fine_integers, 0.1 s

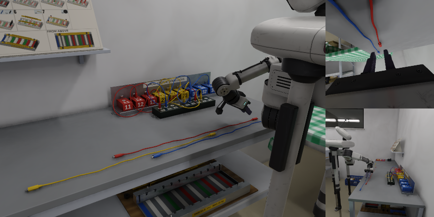R 544 -201 63, -2 -76 -65, 100 -3 0, 24. Base. Camera -209 723 511, 79 -49 -36, -52 -85 0
54438,-20118,6292,17303,16870,-8041,2365,0,0,0

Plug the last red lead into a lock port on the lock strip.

54441,-20117,5491,17321,16843,-8067,2365,-3,-2,0
